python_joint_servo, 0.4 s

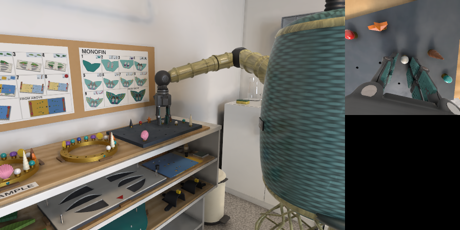R joints 137 74 34 114 97 76 94, 615 -487 870, 0 1 -100, -87 -49 0, 34. Torso joints 565. Base. Camera 332 661 1162, 19 -96 -21, -98 -20 0
arm.servo_j([2.390, 1.285, 0.594, 1.991, 1.697, 1.324, 1.641])
arm.gripper.move(0.034)
torso.move(0.565)
base.move(0.000, 0.000, 0.000)

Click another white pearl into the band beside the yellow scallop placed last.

arm.servo_j([2.390, 1.285, 0.595, 1.991, 1.697, 1.324, 1.641])
arm.gripper.move(0.000)
